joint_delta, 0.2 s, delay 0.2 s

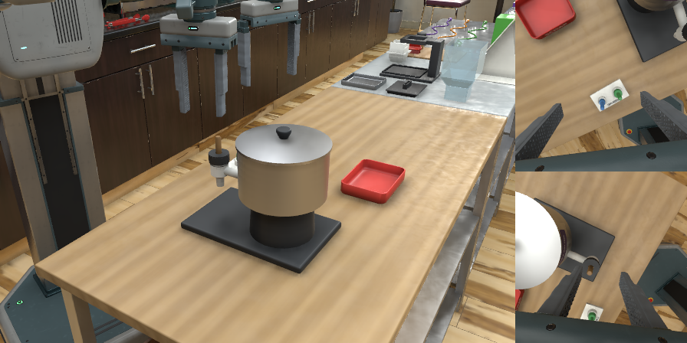R joints 99 0 -90 77 -81 92 -48, 601 117 249, -1 -1 -100, -82 -58 1, 62. L joints 97 65 -87 118 -83 97 -126, 507 362 245, 0 0 -100, 0 -100 0, 128. Torso joints 716. Base. Camera 1357 -352 568, -69 55 -46, 63 78 -1

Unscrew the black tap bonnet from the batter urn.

R501454497428498497548500 L500499500500500500501500 B500500500
